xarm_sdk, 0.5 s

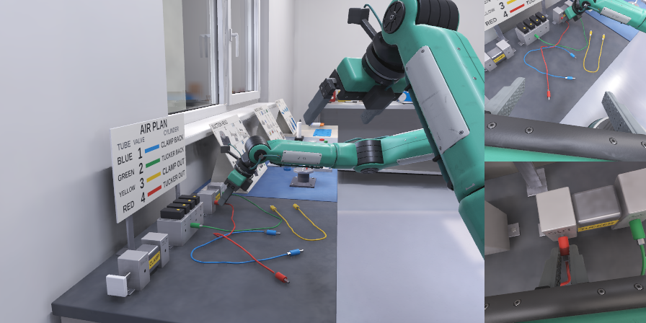R 882 -162 44, 55 3 -83, 4 -100 -1, 13. L 497 251 365, 50 -57 -65, -77 -63 -4, 110. Camera 451 945 430, 30 -93 -21, -95 -31 -1
right.set_servo_cartesian([881.8, -162.1, 44.2, -179.3, -33.7, 2.1])
right.set_gripper_position(99)
left.set_servo_cartesian([497.2, 251.1, 364.6, -176.5, -49.4, -53.3])
left.set_gripper_position(850)

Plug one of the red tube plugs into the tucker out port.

right.set_servo_cartesian([884.1, -161.7, 43.8, -179.2, -34.5, 2.1])
right.set_gripper_position(3)
left.set_servo_cartesian([499.1, 251.3, 363.8, -176.5, -49.3, -53.3])
